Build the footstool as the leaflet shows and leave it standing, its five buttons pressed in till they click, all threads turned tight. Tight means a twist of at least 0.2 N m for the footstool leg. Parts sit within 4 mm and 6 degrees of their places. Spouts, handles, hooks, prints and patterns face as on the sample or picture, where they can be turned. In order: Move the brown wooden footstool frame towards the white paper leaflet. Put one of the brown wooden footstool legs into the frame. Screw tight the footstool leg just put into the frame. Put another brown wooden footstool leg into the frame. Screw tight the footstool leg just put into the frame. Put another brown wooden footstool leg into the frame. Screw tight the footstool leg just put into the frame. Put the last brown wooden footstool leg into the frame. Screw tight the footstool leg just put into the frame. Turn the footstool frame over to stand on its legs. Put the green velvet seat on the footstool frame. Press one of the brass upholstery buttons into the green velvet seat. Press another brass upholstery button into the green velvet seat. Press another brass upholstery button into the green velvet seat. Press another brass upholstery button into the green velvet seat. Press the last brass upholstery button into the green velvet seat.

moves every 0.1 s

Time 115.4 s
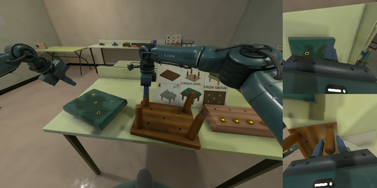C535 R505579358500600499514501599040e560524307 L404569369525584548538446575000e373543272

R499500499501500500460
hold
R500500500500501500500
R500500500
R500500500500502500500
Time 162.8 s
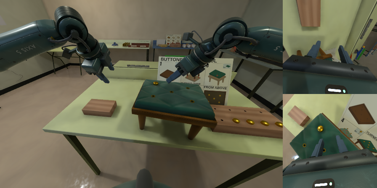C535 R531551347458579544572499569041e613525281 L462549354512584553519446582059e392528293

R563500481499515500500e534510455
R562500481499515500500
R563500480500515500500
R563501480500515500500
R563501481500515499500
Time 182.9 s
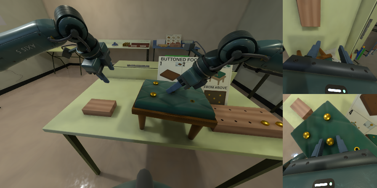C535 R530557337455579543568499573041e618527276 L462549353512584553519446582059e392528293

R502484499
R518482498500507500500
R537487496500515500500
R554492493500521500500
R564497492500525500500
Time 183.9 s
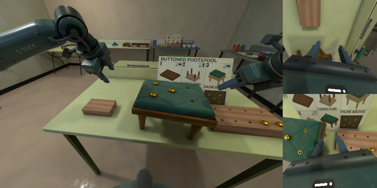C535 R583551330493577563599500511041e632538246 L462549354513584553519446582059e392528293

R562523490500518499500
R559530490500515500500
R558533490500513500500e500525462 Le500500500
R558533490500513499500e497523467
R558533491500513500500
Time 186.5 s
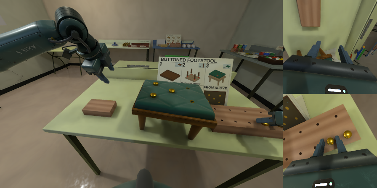C535 R635590320519577560595500469032e630558213 L462549354512584553519446582059e392528293

hold
hold
hold
hold
R500491500
R500482501
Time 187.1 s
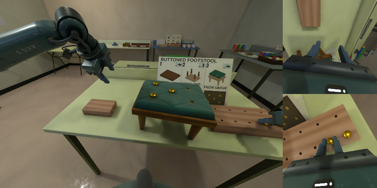C535 R635590320519577560595500469023e630558213 L462549354512584553519446582059e392528293

R500469501
R500461501
R496458501500499499500e504497513
R489460502500497499500e504496515
R474464506500493500500e504493520
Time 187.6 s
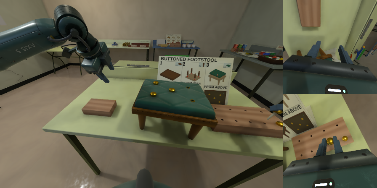C535 R633569321519577561596500471023e632555219 L462548353512584553519446582059e392528293

R459467509500490500500
R448471511500487500500
R444472512500485500500
R442472512500484500500
R441472512500484501500
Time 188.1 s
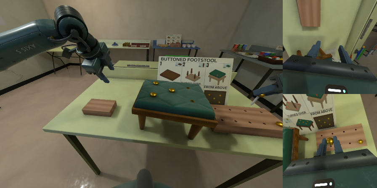C535 R607553326504577563600499494023e634547233 L462549354512584553519446582059e392528293

R441473512500484501500
R442474512500483500500
R440476512500481500500
R440481512500479501500e490474532
R441490510500475501500
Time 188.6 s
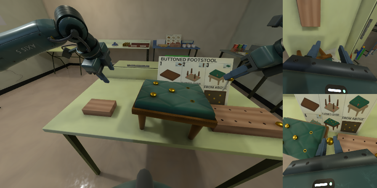C535 R576540332483578561596500527023e630534251 L462549353512584553519446582059e392528293

R445498509500472500500
R457503507500477500500
R473502504500485501500
R488501501501492501500
hold
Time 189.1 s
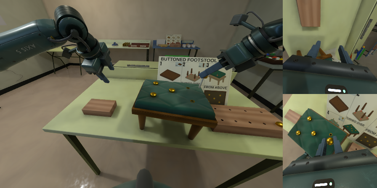C535 R556540335463577552581500558023e626529261 L462549353512584553519446582059e392528293

hold
R500500500
R499500501
R496502506
R493505511
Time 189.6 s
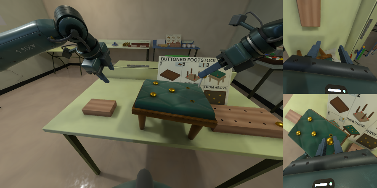C535 R556540336463577552581500558023e626529262 L462549354512584553519445582059e392528293

R489507517
R487508519
R489509515
R493510509500500500500e496497506
R498513504
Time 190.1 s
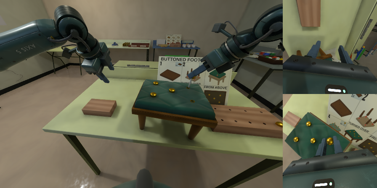C535 R550544343463577552581500558023e623528268 L462549353512584553519446582059e392528293

R499515501
R500520500
R500522500
R501521500
R500517499
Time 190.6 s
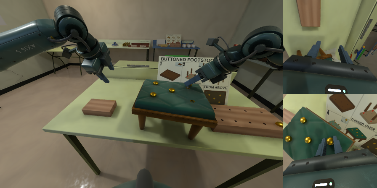C535 R550554344463577552581500558023e624531267 L462549353512584553519446582059e392528293

R500515500
R500515499
R500519499
R499522499
hold
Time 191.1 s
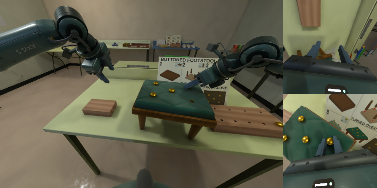C535 R550557345462574555581499558023e626534266 L462549354512584553519445581059e392528293

hold
R499516499
R499510499
R499505499
R499500499
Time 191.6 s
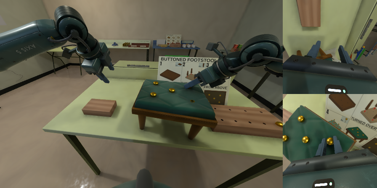C535 R550557345463576553582499558023e625533266 L462549354512584553519446582059e392528293

R499499499
hold
hold
R499497499
hold
R499496499
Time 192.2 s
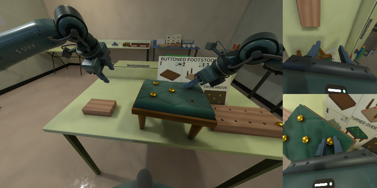C535 R550557344464578552581500558023e624533267 L462549353512584553519446582059e392528293

hold
hold
R500500500500500500500
hold
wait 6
R500500500500500500513
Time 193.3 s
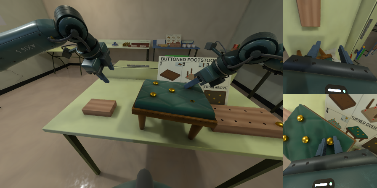C535 R550557344464578552581500558024e624533267 L462549353512584553519446582059e392528293

hold
hold
hold
R500498500500500500505
R500490499
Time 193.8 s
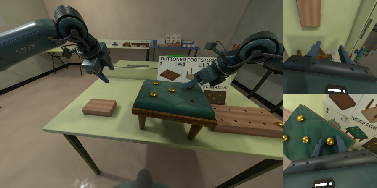C535 R550556344464578552581500558041e624532267 L462549353512584553519446582059e392528293

R505483498500503500500
R521483495499512500500
R540489492497523500500
R556495488496532500500
R563499485496536500500
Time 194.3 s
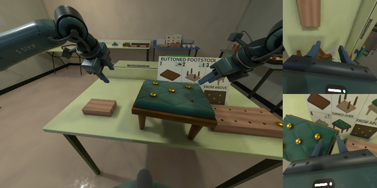C535 R569550340483580558597502525041e627532261 L462549354512584553519446582059e392528293

R566503484497535499500
R564508484497530499500
R562516484497522499500
R559522485498515500500
R557526485498511500500
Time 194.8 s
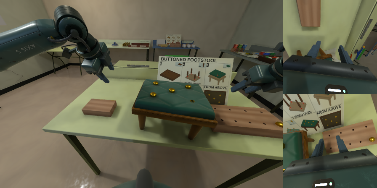C535 R601558332508582556598502483041e633541245 L462549354512584553519446582059e392528293

R556526485498510499500
R557526484499510499500
R556526485499509500500
R556526484499509500500e498517472 Le500500500
R556526485499510499500
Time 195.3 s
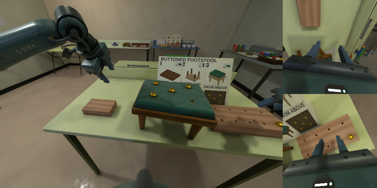C535 R631572324518584552594501466041e633550227 L462549353512584553519446582059e392528293

R553524486499509499500
R547522487498508500500
R535516490499506500500
R522510494500504499500
R510504497
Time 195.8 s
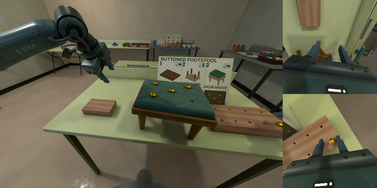C535 R649580319524584548590500456041e632553220 L462549354512584553519446582059e392528293

R503501499500501500500
hold
hold
R499505501
R499511501500500500496
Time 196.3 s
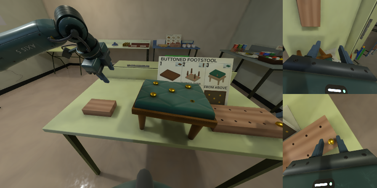C535 R650581319524584548589500455041e632553220 L462549354512584553519446582059e392528293

R499516500
R499516500e499505497
R500514500
R500511500
R500507500
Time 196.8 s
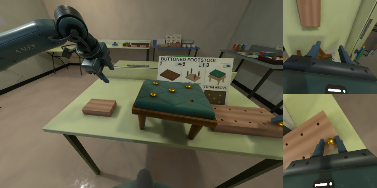C535 R650589319524584548589500455037e632554219 L462549353512584553519446582059e392528293

hold
hold
R500500500500500500463
hold
hold
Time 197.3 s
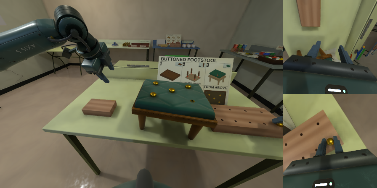C535 R650589319524584548589500455024e632554219 L462549354512584553519446582059e392528293

hold
hold
hold
R500491500
R500481500
R500467500
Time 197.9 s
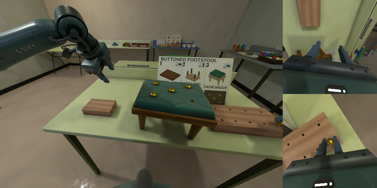C535 R650585319524584548589500455022e632554219 L462549354512584553519446582059e392528293

R499459500
R494458500500498500500
R485461500500496500500
R468466500500492500500
R452471500500488500500
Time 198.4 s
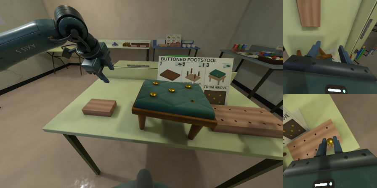C535 R643565319521584550592500461022e633551224 L462549354512584553519446582059e392528293

R442475499500485500500
R438477499500484500500
R435477499500483501500
R435477498500483501500
R436477498500484501500
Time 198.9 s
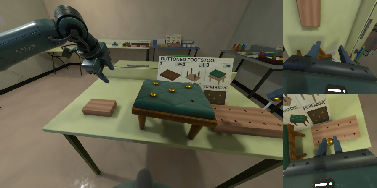C535 R611552318507584554599500488022e634547231 L462549354512584553519446582059e392528293

R436477498499483500500
R435477499499483500500e497477530
R436478499500483501500
R436481498500480501500
R434488497500475501500
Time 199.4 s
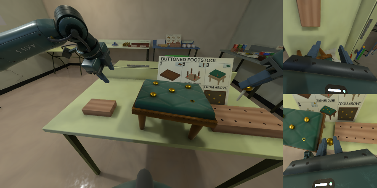C535 R581541317492584553599499516022e631535247 L462549354512584553519446582059e392528293

R435495497500470501500
R440501496500468501500e490485523
R454503497500473501500
R470502498500482501500
R486501499500491501500
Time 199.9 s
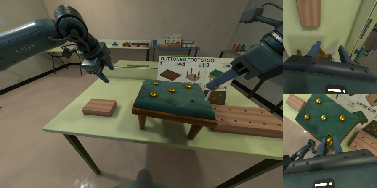C535 R550540315467584542578500562022e627528259 L462549353512584553519446582059e392528293

hold
hold
hold
R496504506
R491507512
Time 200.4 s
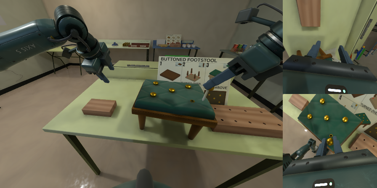C535 R549540315465584541576500564022e626527260 L462549354512584553519446582059e392528293

R488510515
R490511514
R494513509
R498515503
R500520500
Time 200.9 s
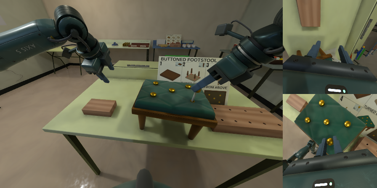C535 R545546321465584541576500564022e625528264 L462549353512584553519446582059e392528293

R500523499
R500522500
R500520500
R500518500
R500516500
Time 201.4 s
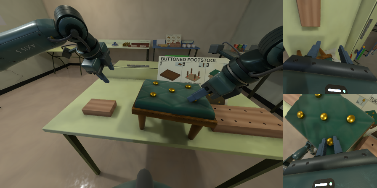C535 R545557321465584542577500564022e626532263 L462549354512584553519445582059e392528293

R500517499
R500521499
hold
hold
R500515499e497497504
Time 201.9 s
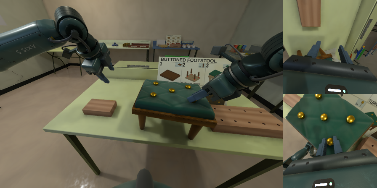C535 R545557322464581545577499564022e628534262 L462549354512584553519445581059e392528293

R500509500
R500503500
R500498499
R500497499
hold
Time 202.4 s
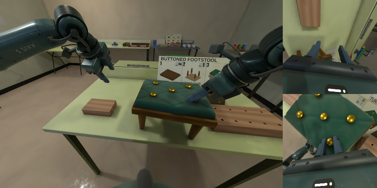C535 R545557321465584542577500564022e626531262 L462549353512584553519446582059e392528293

hold
hold
R500500500500500500500
hold
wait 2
R500500499500500500516
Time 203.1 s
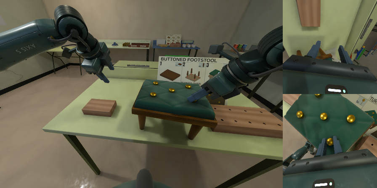C535 R545557321466584542577500564022e626531263 L462549353512584553519446582059e392528293

hold
R500500500
hold
R500500500500500500522
R500492500
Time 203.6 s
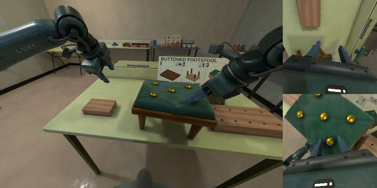C535 R545557321466584542577500564047e626531263 L462549353512584553519446582059e392528293

R501481500
R510472500500503500500
R522469499500508500500
R542475499501514501500
R558485499502520501500
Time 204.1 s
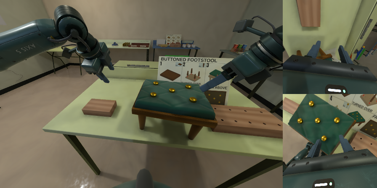C535 R557544321471583547585500552060e628530259 L462549354512584553519446582059e392528293

R566492499502522501500
R564494499501522500500
R550496499501517500500
R534498499501512500500
R518499500
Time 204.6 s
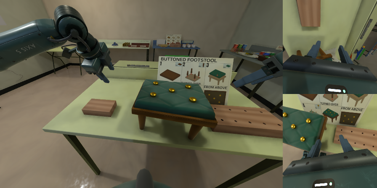C535 R582541320485582555597500526060e632538244 L462549354512584553519446582059e392528293

hold
hold
R499500500500501500500
hold
R500500500500500500500
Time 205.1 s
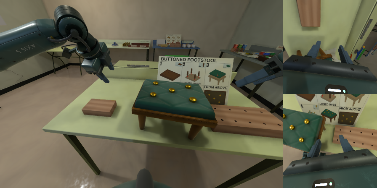C535 R584541320487582556597500523060e633539244 L462549354512584553519446582059e392528293

hold
hold
hold
hold
hold
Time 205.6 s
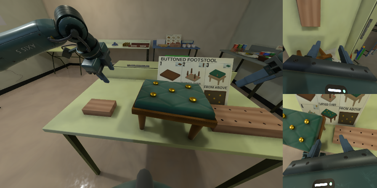C535 R584541320486582556597500524060e633539244 L462549353512584553519446582059e392528293

hold
hold
hold
hold
hold
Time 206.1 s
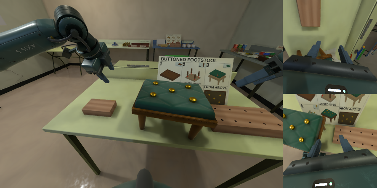C535 R584541320486582556597500524060e633539244 L462549353512584553519446582059e392528293

done
